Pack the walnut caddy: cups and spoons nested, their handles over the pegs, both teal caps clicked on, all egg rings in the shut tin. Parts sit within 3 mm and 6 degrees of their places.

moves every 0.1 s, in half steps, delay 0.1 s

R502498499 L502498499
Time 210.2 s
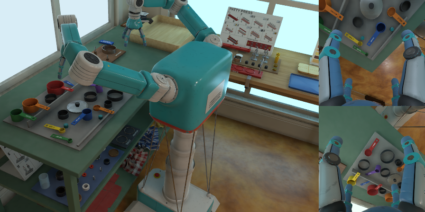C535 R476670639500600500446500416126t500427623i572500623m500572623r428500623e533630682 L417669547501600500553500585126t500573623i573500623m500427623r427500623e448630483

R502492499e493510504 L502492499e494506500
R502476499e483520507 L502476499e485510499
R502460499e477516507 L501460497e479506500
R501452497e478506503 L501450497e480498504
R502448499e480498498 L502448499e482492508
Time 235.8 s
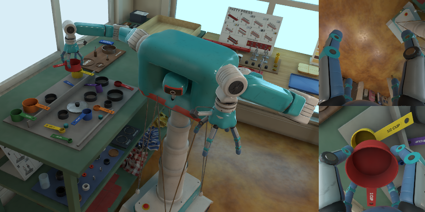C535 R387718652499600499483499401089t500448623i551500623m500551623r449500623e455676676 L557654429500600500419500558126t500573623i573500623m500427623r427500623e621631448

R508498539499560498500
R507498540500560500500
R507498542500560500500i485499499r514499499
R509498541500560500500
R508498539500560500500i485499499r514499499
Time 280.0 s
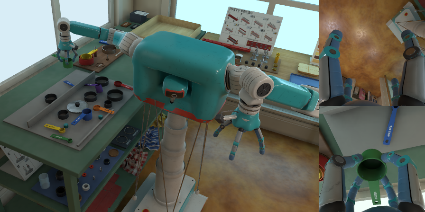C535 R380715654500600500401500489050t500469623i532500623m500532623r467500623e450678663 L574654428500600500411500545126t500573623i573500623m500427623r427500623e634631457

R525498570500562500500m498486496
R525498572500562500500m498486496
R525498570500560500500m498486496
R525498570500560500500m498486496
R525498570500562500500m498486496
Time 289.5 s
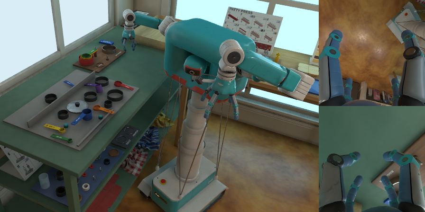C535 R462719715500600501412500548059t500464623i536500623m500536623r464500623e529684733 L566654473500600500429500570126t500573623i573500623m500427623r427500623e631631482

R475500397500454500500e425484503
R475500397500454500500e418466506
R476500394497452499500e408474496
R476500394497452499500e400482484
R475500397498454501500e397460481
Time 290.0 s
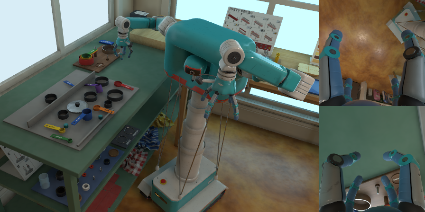C535 R455720686501600501400501505059t500464623i536500623m500536623r464500623e507679733 L566654473500600500429500570126t500573623i573500623m500427623r427500623e631631482

R476502399498454501500e393454469
R477502396497454499500e394470457
R477500396497454499500e396482443
R477500402498456501500e404476436
R479500408498458501500e413474433
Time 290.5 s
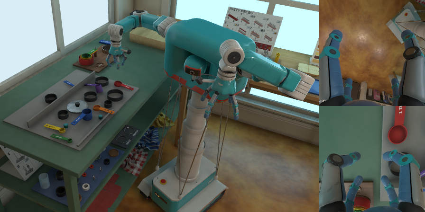C535 R449721657501600501408502462059t500464623i536500623m500536623r464500623e477670722 L566654473500600500429500570126t500573623i573500623m500427623r427500623e631631482

R481498414498460501500e425490432
R479498416498462501500e435514429
R479500414497462499500e443542422
R478502406497458499500e446548412
R477500396498454501500e447542400
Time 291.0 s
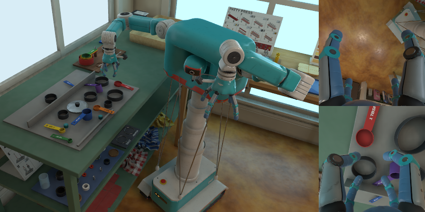C535 R443721632501600501428502430059t500464623i536500623m500536623r464500623e457671703 L566654473500600500429500570126t500573623i573500623m500427623r427500623e631631482

R476498394498452501500
R476498394498454501500
R476500394498454501500e467506397
R477500396498452501500e473496397
R475498397498454501500
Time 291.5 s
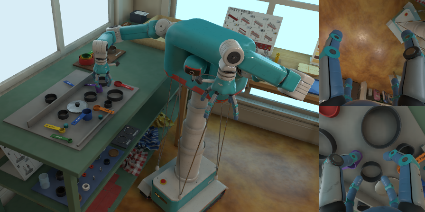C535 R437722603501600501466502406059t500464623i536500623m500536623r464500623e446679674 L565654473500600500429500570126t500573623i573500623m500427623r427500623e631631482

R477500396498454501500
R477500396498452501500
R477500396498452501500
R477500396498454501500
R480498406498458501500
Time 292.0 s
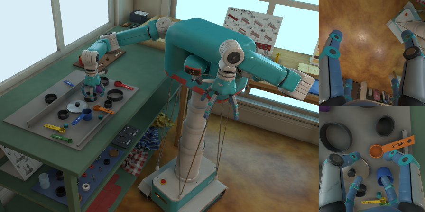C535 R430723575501600501510501400059t500464623i536500623m500536623r464500623e444678644 L565654473500600500429500570126t500573623i573500623m500427623r427500623e632631482

R484498430498468501500
R490498455498478501500
R495498478
hold
hold
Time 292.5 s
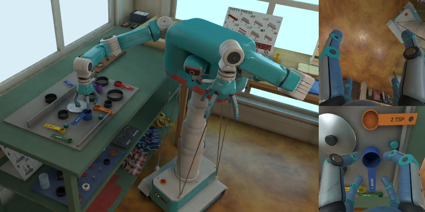C535 R426723557501600501536501407059t500464623i536500623m500536623r464500623e447675626 L565654473500600500429500570126t500573623i573500623m500427623r427500623e631631482

hold
hold
hold
hold
R501498504
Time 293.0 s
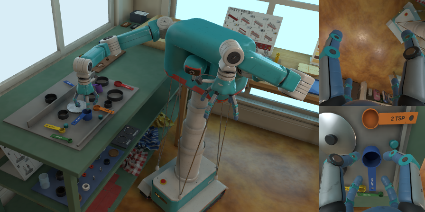C535 R426723557501600501535500406059t500464623i536500623m500536623r464500623e447675626 L565654473500600500429500570126t500573623i573500623m500427623r427500623e631631482

hold
hold
R500514500500498500500
R499530498499496503500
R500536500
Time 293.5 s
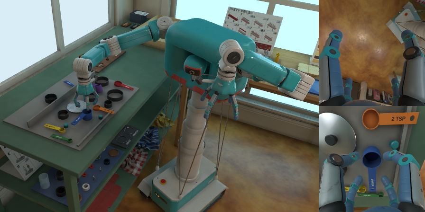C535 R426725558501600501536500407059t500464623i536500623m500536623r464500623e447675626 L565654473500600500429500570126t500573623i573500623m500427623r427500623e631631482

R500530500
R500526500
R502522499
hold
R501500502
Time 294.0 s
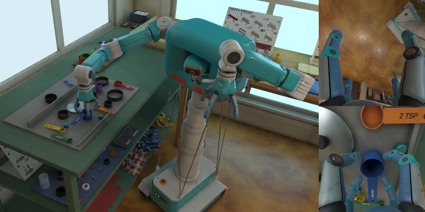C535 R426734557500600500537500407059t500464623i536500623m500536623r464500623e449679626 L565654473500600500429500570126t500573623i573500623m500427623r427500623e631631482

R501496502
hold
Rt500504500i496500500m500496500r504500500
Rt500505500i495500500
Rt500505500m500495500r505500500
Rt500505500i495500500m500496500r505500500
Rt500505500i495500500m500496500r504500500
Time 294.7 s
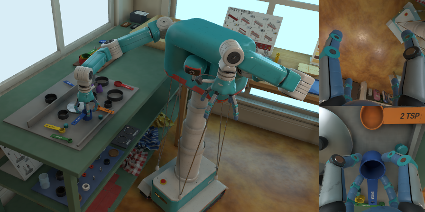C535 R426734557500600500537500407052t500468623i532500623m500533623r467500623e449680626 L565654473500600500429500570126t500573623i573500623m500427623r427500623e631631482

Rt500505500i495500500m500496500r504500500
Rt500501500i499500500m500499500r501500500
Rt500504498i494500498m500494498r506500498
Rt500507497i489500496m500488496r512500496
Rt500510496i486500495m500486495r514500495
R501494502t500509497
R501478502m500487496r513500496
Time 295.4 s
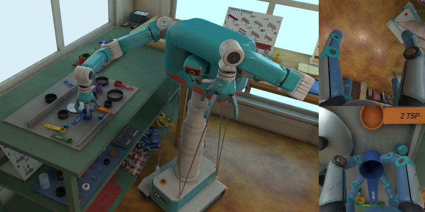C535 R425734557500600500537500407045t500472623i529500623m500530623r471500623e449680626 L565654473500600500429500570126t500573623i573500623m500427623r427500623e631631482

R501456504
R499432515
R495418529500502500500
R493432544500512500500
R492454553500526500500
